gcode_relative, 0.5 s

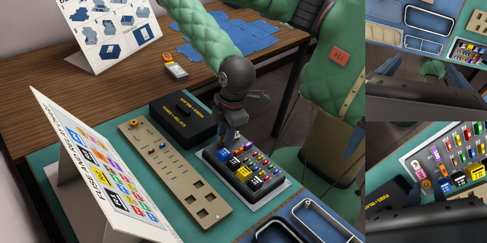R 612 -72 71, 0 -1 -100, 31 95 0, 29. L 615 283 279, 0 0 -100, 0 -100 0, 110. Camera 1098 324 686, -47 -57 -68, -79 61 3

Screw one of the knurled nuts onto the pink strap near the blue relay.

T1 G91 G1 X0.3 Y0.0 Z-0.5 A0.2 B0.1 C58.7 S29.1
